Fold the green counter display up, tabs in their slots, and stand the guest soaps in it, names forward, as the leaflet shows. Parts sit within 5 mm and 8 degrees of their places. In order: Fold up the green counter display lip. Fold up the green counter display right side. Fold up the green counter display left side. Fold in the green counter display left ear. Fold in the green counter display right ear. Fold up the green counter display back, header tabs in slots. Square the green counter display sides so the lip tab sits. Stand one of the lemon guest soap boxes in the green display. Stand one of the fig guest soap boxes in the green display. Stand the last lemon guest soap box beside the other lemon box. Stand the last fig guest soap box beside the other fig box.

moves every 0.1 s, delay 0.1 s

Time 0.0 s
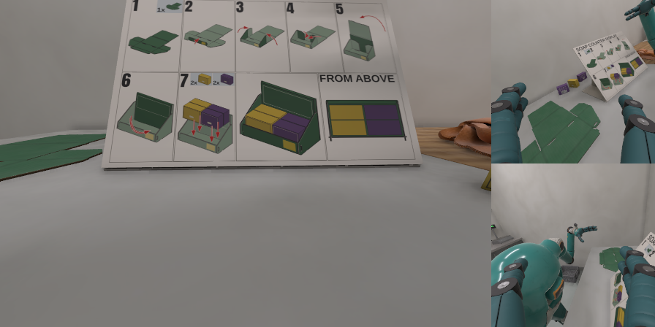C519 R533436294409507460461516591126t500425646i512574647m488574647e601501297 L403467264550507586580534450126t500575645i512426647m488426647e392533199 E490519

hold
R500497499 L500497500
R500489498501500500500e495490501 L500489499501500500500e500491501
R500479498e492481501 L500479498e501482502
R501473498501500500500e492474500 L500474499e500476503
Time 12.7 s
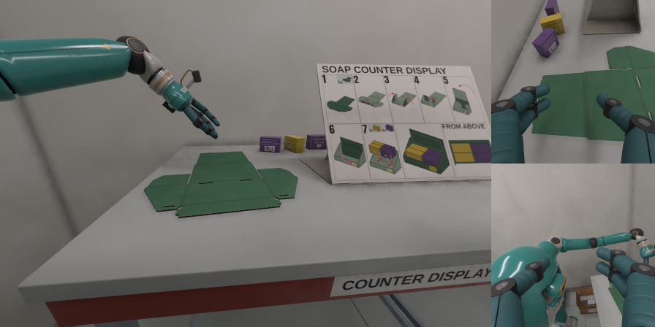C519 R551436278401507489490516598066t500458646i512541647m488541647e611502261 L476514371565572524516518403066t500543646i512460647m488460647e403491294 E507519

R492504503494501496500e497498504
R488506505492501495500e496498506
R485508506490501493500e496497506
R483510507488502492500e496496507
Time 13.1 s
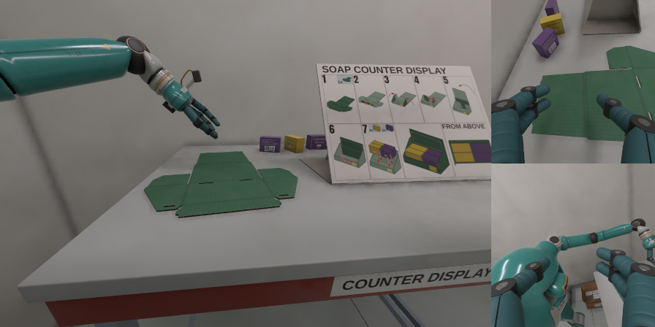C519 R547438280401512488492527596066t500458646i512541647m488541647e610501263 L476514371565572524516518403066t500543646i512460647m488460647e403491294 E507519

R480511507486503491500e495495508
R478514507484503489500e494495508
R475515507484504488500e493492509
R473517508482506487500e492492510
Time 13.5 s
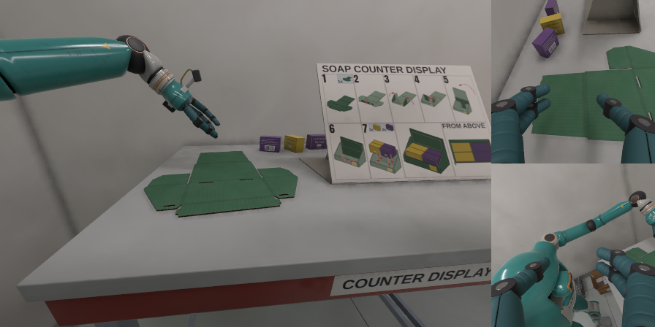C519 R538443283404524488501547588066t500458646i512541647m488541647e608499266 L476513371565572524516518403066t500543646i512460647m488460647e403491294 E507519

R473520508481507486500e492492511
R472521507481509484500e491491511
R471523506480511483500e490490511
R471525505480512483500e490489511
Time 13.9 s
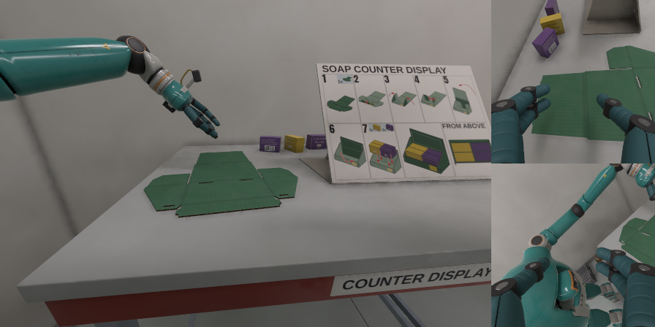C519 R526452287409541490523568570066t500458646i512541647m488541647e605496270 L476513371565572524516518403066t500543646i512460647m488460647e403491294 E507519

R471528506480514482500e490490512
R472529505481516482500e489488512
R474529504482518482500e488487512
R476530503483521481500e487487511
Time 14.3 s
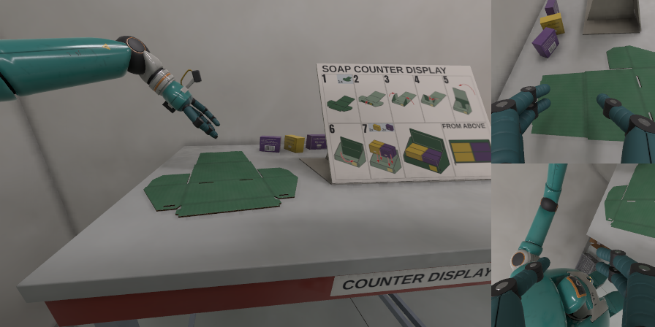C519 R514465289421561492553575540066t500458646i512541647m488541647e600491276 L476513371565572524516518403066t500543646i512460647m488460647e403491294 E507519

R477531503485523481500e487486511
R479531502487524483500e487485511
R482533503489525484500
R485531503491526484500
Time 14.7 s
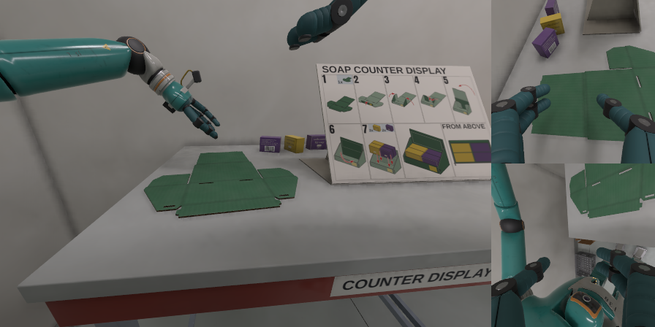C519 R505479291438579501579562502066t500458646i512541647m488541647e594485281 L476514371565572524516517403066t500543646i512460647m488460647e403491294 E507519

R488530503494528485500
R490529503496528487500e487485507
R493528504498529489500e488484507
R495526504500529491500e487484507
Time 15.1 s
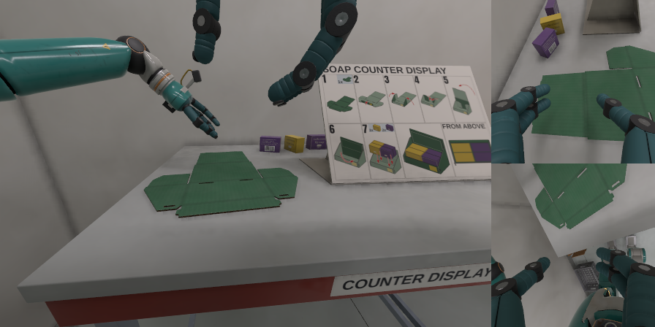C519 R500492292459590515583543463066t500458646i512541647m488541647e588479285 L476513371565572524516518403066t500543646i512460647m488460647e403492294 E507519

R497526504502528493500e487486506
R499522505505527494500e487484505
R501520506506527496500e487484505
R502518506507526498500e488485505
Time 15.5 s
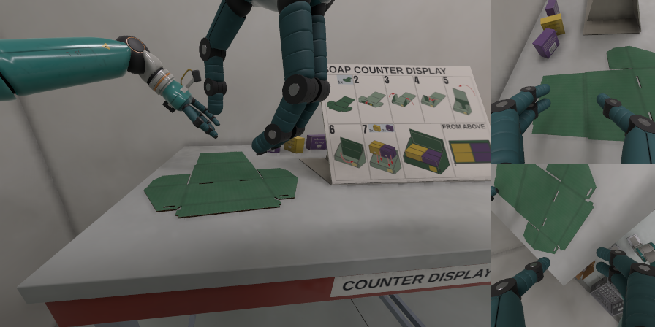C519 R499502295478592532565538434066t500458646i512541647m488541647e583472287 L476514371565572524516518403066t500543646i512460647m488460647e403491294 E507519

R503517506508524499500e488486504
R504514506509522501500e489486503
R505512506509520502500e491487502
R506511506510519503500e491488502
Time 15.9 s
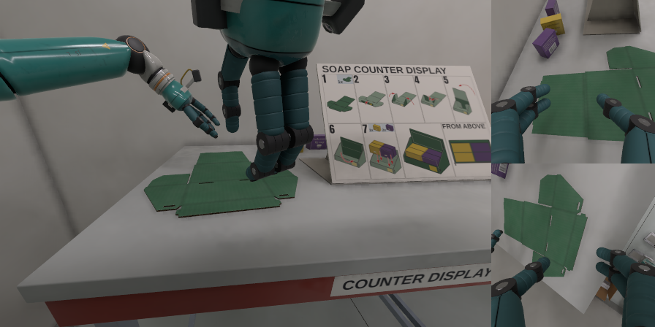C519 R501509298492587548539547421066t500458646i512541647m488541647e578466289 L476513371565572524516518403066t500543646i512460647m488460647e403491294 E507519

R506508506510517504500e491488501
R506508506509515504500e492490501
R506506505509513504500e492490501
R505505505509512505500e493490501
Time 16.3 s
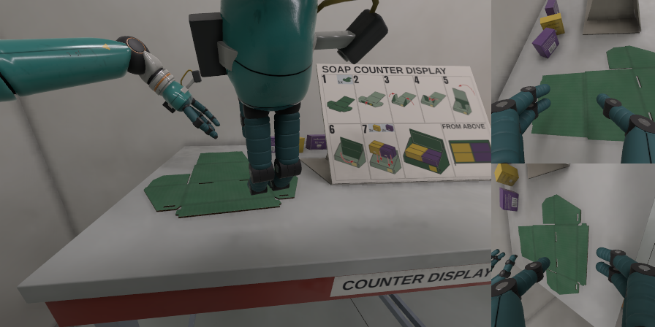C519 R503512301501579561517560422066t500458646i512541647m488541647e574461290 L476514371565572524516518403066t500543646i512460647m488460647e403491294 E507519

R505504504508510505500e494492501
R505502504507508504500e495492500
R504502503506507504500e496494500
R503501503505506504500e497494500
